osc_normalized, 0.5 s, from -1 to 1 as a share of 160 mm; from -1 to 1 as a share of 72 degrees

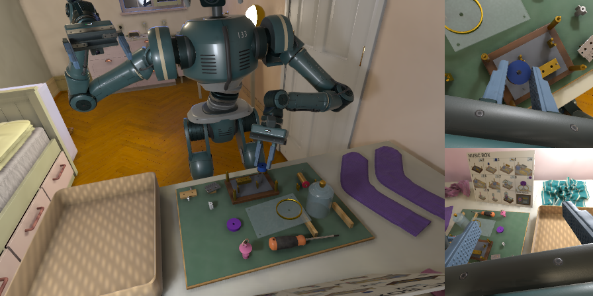R 324 -350 465, 86 28 -43, 32 -95 1, 110. L 394 39 104, 41 -35 -84, -64 -77 1, 29. Base. Camera 993 -201 590, -82 15 -55, 23 97 -7

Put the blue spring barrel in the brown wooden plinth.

[0.000, 0.000, 0.000, 0.000, 0.000, 0.000, -1.00, -0.001, 0.001, -0.075, 0.000, 0.000, 0.000, 0.57, 0.000, 0.000, 0.000]
